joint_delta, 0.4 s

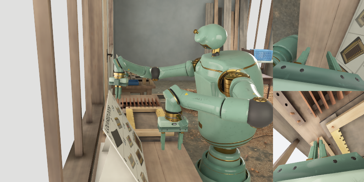R joints 84 30 -53 75 118 -133 15, 621 -220 114, 5 10 -99, -94 33 -1, 7. L joints 93 81 -82 127 122 -108 -10, 399 362 84, 0 0 -100, 100 1 0, 56. Torso joints 229. Base. Camera 598 1220 553, -6 -96 -27, -100 6 2

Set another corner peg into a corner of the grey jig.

R510411453539497511625493 L499500500500498502499500
